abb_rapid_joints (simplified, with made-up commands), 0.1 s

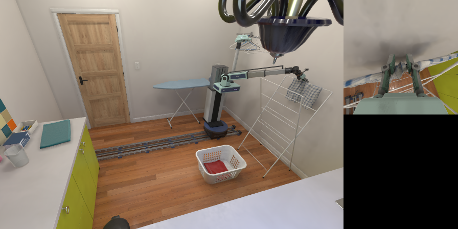R joints -39 108 196 199 26 -62 134, 756 675 1295, 30 73 -61, 95 -23 20, 29. Torso joints 687. Base. Camera 2197 -1502 1997, -82 24 -52, 27 96 1
MoveAbsJ [-38.5,107.5,196.0,198.8,25.8,-61.5,134.0], v10, fine, tool0;
g_MoveTo 28.8;
Set_torso [686.8];
Set_base [0.0,0.0,0.0];

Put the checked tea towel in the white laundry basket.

MoveAbsJ [-38.4,107.6,195.1,198.0,25.9,-61.6,133.9], v40, fine, tool0;
g_MoveTo 19.4;
